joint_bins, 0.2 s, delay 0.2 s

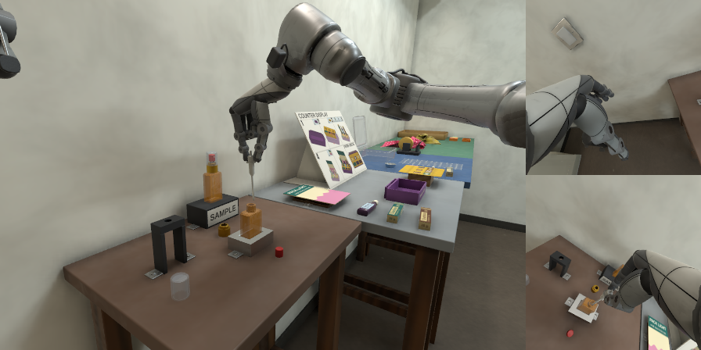R joints 63 81 -44 132 65 -97 86, 582 -344 197, 0 0 -100, 91 -42 0, 2, tips 16 35 134, 17 60 136, 7 48 72, -11 45 64. L joints 97 44 -58 99 70 -97 72, 690 53 319, 0 0 -100, -100 0 0, 104, tips 9 10 133, 25 -112 135, 6 -113 135, -11 -113 131. Torso joints 578. Camera 446 204 292, 19 -95 -24, -98 -20 1

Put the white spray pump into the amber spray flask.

123 129 127 131 121 132 130 0 128 128 128 128 128 128 128 128 128 128 128 129 128 128 128 128 128 128 128 255 128 128 128 128 128 128 128 128 128 128 128 128 128
